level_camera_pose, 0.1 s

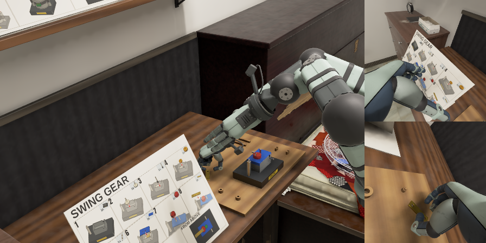R 37 842 1232, -1 100 0, -100 -1 7, 14, tips 14 21 91, 14 58 91, 5 37 63, -8 34 56. L 64 540 965, -37 66 65, 73 -23 65, 81, tips 13 10 103, 18 -89 104, 3 -89 105, -11 -90 102. Base. Camera 882, -3 47 88, 100 7 0
R509711558499600500400499507014t500500500i500500500m500500500r500500500 L516635491463566565573477565081t500500500i500500500m500500500r500500500 B500500500

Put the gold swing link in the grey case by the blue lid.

R509712558499600500400499507014
